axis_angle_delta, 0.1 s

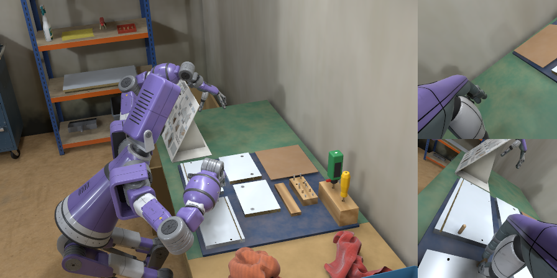R 400 -161 895, 2 3 -100, 33 94 4, 0, tips 16 35 124, 17 57 126, 6 45 63, -10 44 55. L 503 364 1013, 0 0 -100, -100 1 0, 96, tips 15 12 123, 21 -106 124, 4 -106 125, -13 -107 122. Base. Camera 136 -1660 1999, 14 86 -49, 98 -20 -6

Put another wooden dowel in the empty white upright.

right position: 0.0 0.0 0.0; gripper: 0.3; thumb: 0.0 -0.3 0.0; index: 0.0 0.1 0.0; ring: 0.0 0.0 0.0
left position: 0.0 0.0 0.0
base: 0.0 0.0 0.0
